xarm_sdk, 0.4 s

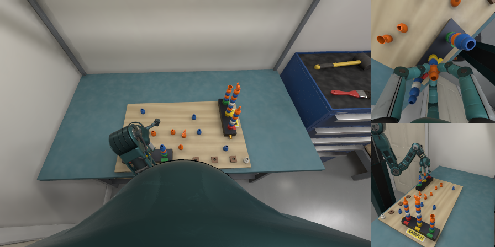R 356 160 125, -1 0 -100, -99 -11 1, 18, tips 0 -16 151, 16 9 151, -15 9 151. Base. Camera 98 -4 749, 51 -3 -86, -5 -100 0
arm.set_servo_cartesian([355.9, 159.7, 125.3, 179.6, -0.2, -83.8])
arm.set_gripper_position(103)
arm.move_thumb(0.0, -16.1, 151.3)
arm.move_index(16.1, 9.3, 151.2)
arm.move_middle(-14.9, 8.6, 151.2)
base.move(0.0, 0.0, 0.0)

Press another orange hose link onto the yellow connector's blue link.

arm.set_servo_cartesian([355.2, 160.1, 102.1, 179.8, -0.1, -83.8])
arm.set_gripper_position(121)
arm.move_thumb(0.0, 12.8, 132.4)
arm.move_index(-18.8, -10.7, 122.3)
arm.move_middle(20.0, -11.3, 122.3)
base.move(-0.2, 0.0, 0.0)
